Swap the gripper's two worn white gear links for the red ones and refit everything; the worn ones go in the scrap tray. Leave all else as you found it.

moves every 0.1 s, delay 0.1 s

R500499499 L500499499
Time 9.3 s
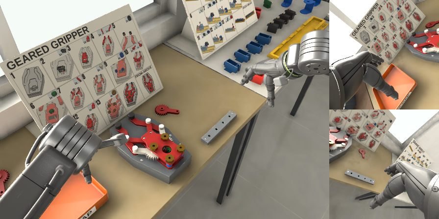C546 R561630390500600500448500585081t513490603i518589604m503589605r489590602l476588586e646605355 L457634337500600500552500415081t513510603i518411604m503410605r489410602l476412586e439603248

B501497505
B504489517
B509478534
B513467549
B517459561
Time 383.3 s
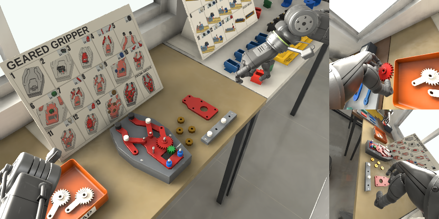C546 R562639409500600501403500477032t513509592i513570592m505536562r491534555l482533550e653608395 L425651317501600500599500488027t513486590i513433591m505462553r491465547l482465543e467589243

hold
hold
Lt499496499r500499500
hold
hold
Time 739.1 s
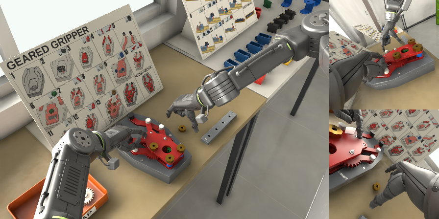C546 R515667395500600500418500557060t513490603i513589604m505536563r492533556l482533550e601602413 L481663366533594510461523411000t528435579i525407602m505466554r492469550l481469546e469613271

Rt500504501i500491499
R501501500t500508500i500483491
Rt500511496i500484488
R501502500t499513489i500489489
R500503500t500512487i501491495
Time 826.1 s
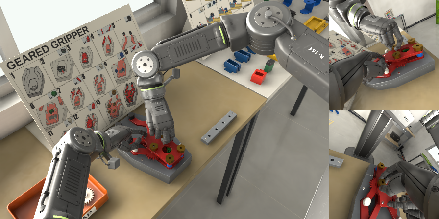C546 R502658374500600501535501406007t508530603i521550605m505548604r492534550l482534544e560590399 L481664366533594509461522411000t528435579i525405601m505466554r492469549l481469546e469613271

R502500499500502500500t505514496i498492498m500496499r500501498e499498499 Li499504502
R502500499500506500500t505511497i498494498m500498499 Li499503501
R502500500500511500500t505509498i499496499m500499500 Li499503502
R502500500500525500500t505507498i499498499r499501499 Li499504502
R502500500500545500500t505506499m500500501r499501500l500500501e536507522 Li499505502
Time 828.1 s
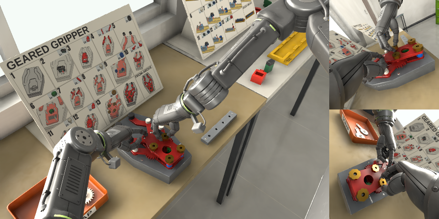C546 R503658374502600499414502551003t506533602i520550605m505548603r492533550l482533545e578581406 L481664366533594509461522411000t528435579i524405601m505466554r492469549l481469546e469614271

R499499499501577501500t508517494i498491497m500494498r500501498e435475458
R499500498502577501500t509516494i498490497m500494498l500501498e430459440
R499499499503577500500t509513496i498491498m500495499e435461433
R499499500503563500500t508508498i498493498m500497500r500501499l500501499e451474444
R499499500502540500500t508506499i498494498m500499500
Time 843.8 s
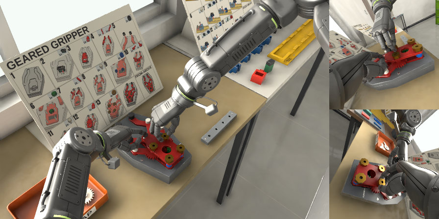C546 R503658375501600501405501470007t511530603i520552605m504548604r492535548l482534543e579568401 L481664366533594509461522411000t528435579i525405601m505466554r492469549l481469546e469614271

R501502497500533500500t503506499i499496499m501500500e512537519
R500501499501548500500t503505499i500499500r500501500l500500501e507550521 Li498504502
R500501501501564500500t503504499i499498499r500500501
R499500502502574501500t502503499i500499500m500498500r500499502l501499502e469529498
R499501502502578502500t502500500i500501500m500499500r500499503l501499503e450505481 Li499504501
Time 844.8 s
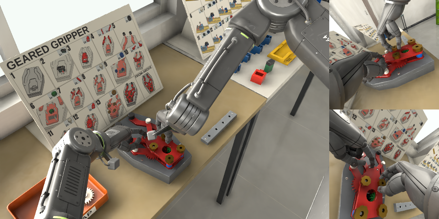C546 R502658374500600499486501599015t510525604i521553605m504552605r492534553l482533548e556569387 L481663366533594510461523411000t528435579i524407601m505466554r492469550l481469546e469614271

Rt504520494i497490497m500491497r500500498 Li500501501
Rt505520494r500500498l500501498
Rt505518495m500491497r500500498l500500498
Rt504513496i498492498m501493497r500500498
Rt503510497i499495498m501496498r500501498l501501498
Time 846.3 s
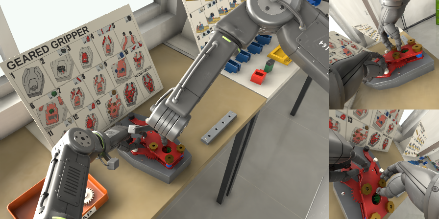C546 R502658374500600500506500600026t512520604i520559606m505559605r492534555l482532549e552568382 L481663366533594509461523411000t528435579i525406601m505466554r492469549l481469546e469614271

hold
R501500500500499500500
R501500501500498500500l500500501
R501500501500495500500
R501499501500491500500
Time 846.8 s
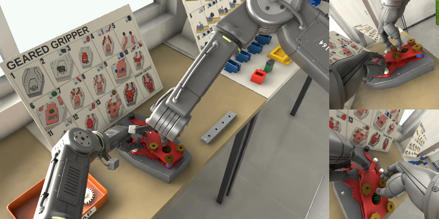C546 R502658374500600500504500600026t512520604i520559606m505559605r492534555l482532550e552568382 L481663366533594509461523411000t528435579i524407601m505466554r492469549l481469546e469613271

R501499501500478500500e509493505
R501498501500457500500
R502498500500439500500e537497531
R502498499500428500500e554520553
R503498499499424500500e568543565
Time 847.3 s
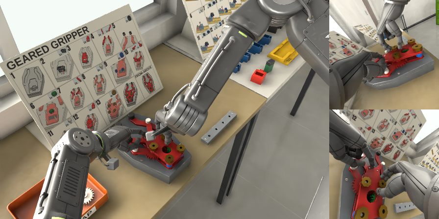C546 R502657374501600500448501585026t512520604i520559606m505559605r492534555l482532550e562567391 L481663366533594510461523411000t528435579i524406601m505466554r492469550l481469546e469613271

R502498501499422501500e573552561
R502498503500424502500e566545545
R502499503500428502500e552528528
R502499502500433502500
R500498502499439502500e516506506
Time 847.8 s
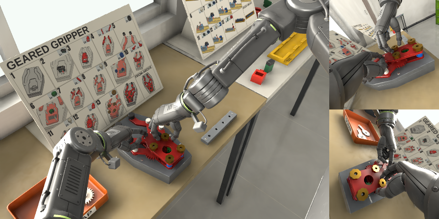C546 R503658374503600501400503499026t512520604i520559605m505559605r492534555l482532550e584581408 L481664366533594509461522411000t528435579i525405601m505466554r492469549l481469546e469613271

R498497502499445502500e511522508 Li499503501
R497497501498448502500e508546511 Li499504502
R498498501498442501500
R500500500498433501500 Li499505502
R501500499498425501500 Li499504501
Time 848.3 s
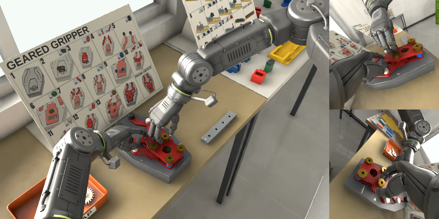C546 R502657375502600503431503428027t512520604i520559606m505559605r492534555l482532550e585594411 L481664366533594509461522411000t528435579i524406601m505466554r492469549l481469546e469613271

R501501498497423501500e451526485
R501501497497429500500e446506479 Li499505502e501499502
R500501497498436500500e444486474 Li499504502
R500500498499446500500e444463468
R500500500500463500500e457463472
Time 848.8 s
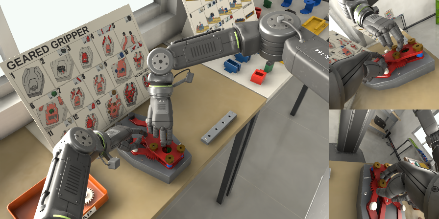C546 R503658374500600499519499402026t512520604i520558605m505558605r492534555l482532550e566596403 L481664366533594509461522411000t528435579i524406601m505466554r492469549l481469546e469613271

R500499502
hold
hold
hold
Li500505502
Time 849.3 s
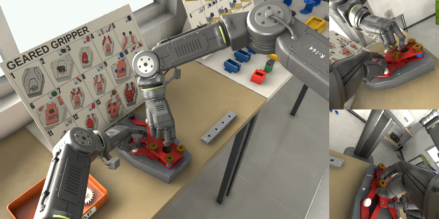C546 R502658374500600500536500407026t512520604i520559605m505559605r492534555l482532550e561589398 L481664366533594509461522411000t528435579i524406601m505466554r492469549l481469546e469613271

hold
hold
R501500499t500505500i500494500m500495500
R501501499501500500500 Li499504501
R501501499501501500500t500505500i500494500m500495500
R501501500501503500500t500501500i500499500m500499500 Li498505501
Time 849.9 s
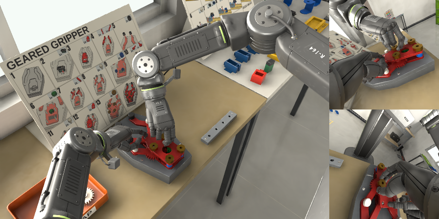C546 R502658374500600500535500406017t513524605i520553606m505554605r492534555l482532550e560589398 L481664366533594509461522411000t528435579i525406601m505466554r492469549l482469546e469613271

R501501500500507500500t501507499i500496499m500496499l500501499
R501501501500514500500t501513496i499493498m500493498r500500498l501500498
R501501500500532500500t501517494i499491497m499492497l501500498
R501501500500552500500m500493497r500500497l501500498e543510525 Li499502502
R501503501500568500500l501500498 Li500501501
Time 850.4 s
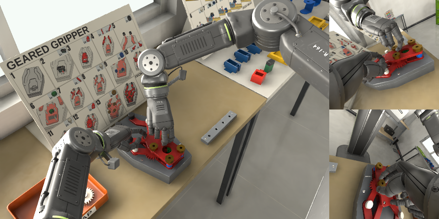C546 R502657374501600502507502400017t514524604i522552605m504554605r492533553l482533548e567589402 L481663366533594510461523411000t528435579i524408601m505466554r492469550l481469546e469613271

R501502501500575501500t499502500i498499500m501498500r499500502l500500502 Li500500501
R501502502499575502500t499504499i498498499e547482514
R500502501499572502500t500511497i498494498m500495498r499501500l500501500
R500502501498560502500t501517495i498491497m499492497r500500498l501500498
R501502501498546502500t501518495m499491497l501501498e491443478
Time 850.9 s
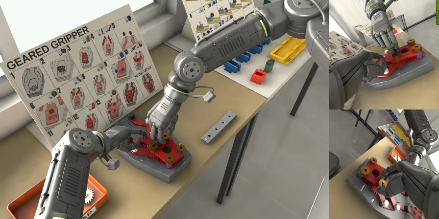C546 R502658374501600502416502445014t514525604i521551605m505552604r492533553l482533548e582580407 L481663366533594510461523411000t528435579i524407602m505466554r492469549l481469546e469613271

R501501501498535501500r500500498l501501498e484451475
R502502500499529500500t500513496r500500498e488469482 Li500501500
R502501498499526500500t500512496i497493498r500500498l500500498e499494497
R501501497500526500500t501512496i497492498r500500498l500500498e509519512
R501501498500539500500m500495498r500500498e514545523
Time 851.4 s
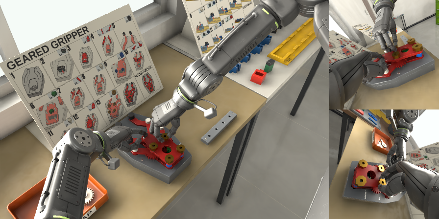C546 R503658374502600500402502483007t511530603i520549604m504550604r492533550l482534545e580569402 L481664366533594509461522411000t528435579i525405601m505466554r492469549l481469546e469613271

R500500500501555501500m500494498r500501498l500501498
R500500502501570501500t503512496i499493498r500501498
R499500501502576502500t501509497i499494498m501495498l500501498e461518491
R500500500501578502500t500501500i500498500m501500500r500501499e444494473 Li500503502
R500502499502578501500t500501500l501500500e432471453 Li500503502
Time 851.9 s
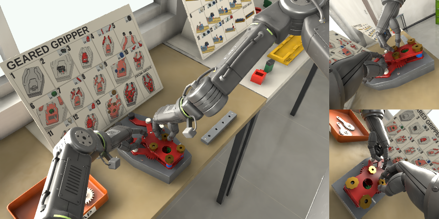C546 R502658374501600499421502562008t512529603i521549605m505549604r492535548l481535543e573580404 L481664366533594509461522411000t528435579i524405601m505466554r492469549l481469546e469613271

R501501500502579500500r500501501l501499502e430457436
R501501501502577499500i499501500r500500503l501499503e437464434
R502500501502560500500t502500500i499501500r500499504l500499503e455478448 Li499501500
R502500500502536500500m500499500l500499503 Li499503501
Rt502504499i499497499r499500502
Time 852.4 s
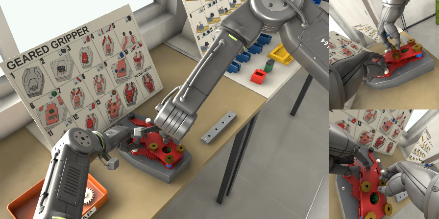C546 R502658374500600500503500600015t511525604i521552606m505552605r492534552l482533547e553568383 L481663366533594509461523411000t528435579i525406601m505466554r492469549l481469546e469613271

Rt502511497i498493498m500495498
Rt502516495i498491497m500492497r500501499l501500499
Rt502516495i498490497m500492497r500500498l501501498 Li500501500
Rt502515496i498493498m501494498
Rt502509498i499496499m501496499
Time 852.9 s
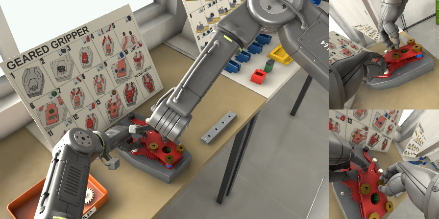C546 R503657374500600501505499600011t511528604i521552606m504552605r492534551l482534546e552567382 L481663365533594509461523411000t528435579i525407601m505466554r492469549l481469546e469613271

R500505501t501502499i498499499m501499499r500500502l500499502
Rt501493502i499503500m500502500r500500503l500499503
Rt500489502i500507500m500506500r500500503
Rm501506500r500500502l501500502
Ri500503500
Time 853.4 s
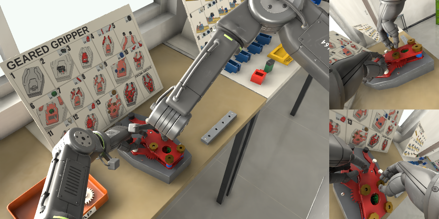C546 R502657374500600501505499600022t512522604i521557605m505557605r492534554l482533549e552567382 L481663365533594509461522411000t528435579i525406601m505466554r492469549l481469546e469613271

Rt501496501r500500501
hold
Rt501499500
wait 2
R501500501500499500500
R501500501500497500500
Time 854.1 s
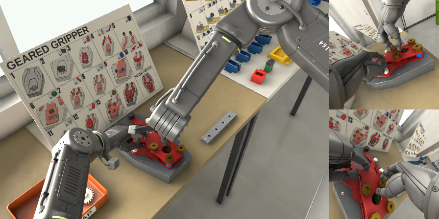C546 R502658374500600500505500600026t512520604i520558605m505558605r492534555l482533550e552568382 L481663366533594509461523411000t528435579i525407601m505466554r492469549l481469546e469613271

R501500501500493500500
R501499500500485500500
R501498501500465500500
R501498501500446500500
R502498500499431500500e548509545
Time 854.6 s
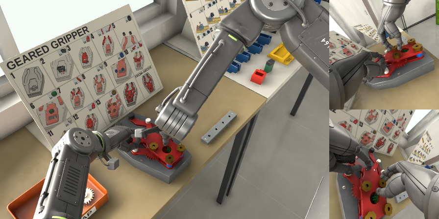C546 R502658374501600501474500596026t513520604i520558605m505558605r492534555l482533550e556566385 L481663366533594509461523411000t528435579i525407601m505466554r492469549l481469546e469613271

R503498498499425500500e563534561
R503498499499422500500e573550565
R502498502500423501500e571549553
R502498503500426502500e558538535
R502499502500430502500
